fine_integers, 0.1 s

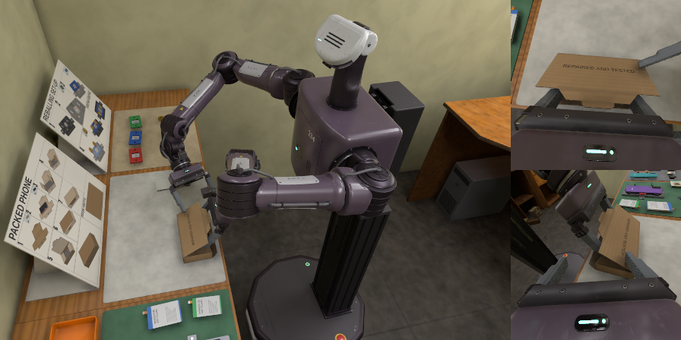R 421 -132 64, -29 82 -50, 94 33 1, 110. L 426 -31 43, 58 1 -82, -1 -100 -2, 110. Base. Camera 520 741 1006, -23 -70 -67, -96 27 5
42073,-13200,6369,-12571,-17877,-7342,10979,42588,-3142,4281,-29804,285,-9455,10996,0,0,0

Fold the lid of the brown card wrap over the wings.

41206,-13157,6274,-12553,-17860,-7292,10970,40284,-3196,5720,-30299,98,-8116,11000,-8,7,0
